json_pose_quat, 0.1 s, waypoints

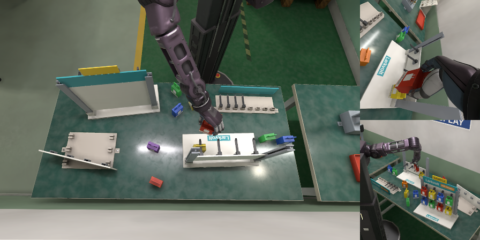R 341 -454 259, 14 -23 -96, 85 53 0, 49, tips 13 9 105, 18 71 105, 3 71 105, -10 66 103, -23 67 91. Base. Camera 434 -696 920, -25 24 -94, 60 80 4
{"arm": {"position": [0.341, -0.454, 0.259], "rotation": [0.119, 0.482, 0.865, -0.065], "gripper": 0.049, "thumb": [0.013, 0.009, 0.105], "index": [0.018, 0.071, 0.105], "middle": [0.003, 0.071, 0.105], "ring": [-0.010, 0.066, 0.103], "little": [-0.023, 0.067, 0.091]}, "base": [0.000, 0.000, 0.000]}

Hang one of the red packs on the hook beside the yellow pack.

{"arm": {"position": [0.340, -0.419, 0.213], "rotation": [0.125, 0.457, 0.879, -0.061], "gripper": 0.035, "thumb": [0.013, 0.015, 0.104], "index": [0.018, 0.066, 0.105], "middle": [0.003, 0.067, 0.105], "ring": [-0.011, 0.066, 0.103]}, "base": [0.000, -0.001, 0.000]}
